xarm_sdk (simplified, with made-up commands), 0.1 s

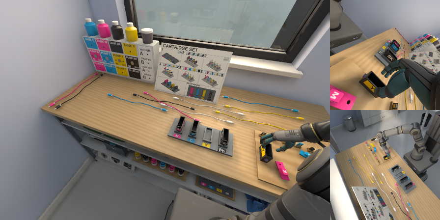R 405 -121 74, 0 0 -100, 7 100 0, 37, tips 12 14 105, 20 64 105, 6 64 105. Base. Camera 15 187 552, 65 25 -72, 36 -93 0
arm.set_servo_cartesian([405.3, -121.5, 73.9, -180.0, 0.1, 175.8])
arm.set_gripper_position(394)
arm.move_thumb(12.2, 14.2, 104.7)
arm.move_index(19.7, 63.9, 105.5)
arm.move_middle(5.5, 64.4, 105.2)
base.move(0.0, 0.0, 0.0)

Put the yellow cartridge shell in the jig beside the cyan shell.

arm.set_servo_cartesian([406.0, -120.9, 65.7, -180.0, 0.1, 175.8])
arm.move_thumb(12.3, 14.3, 104.7)
arm.move_index(19.7, 64.0, 105.5)
arm.move_middle(6.0, 65.0, 105.6)
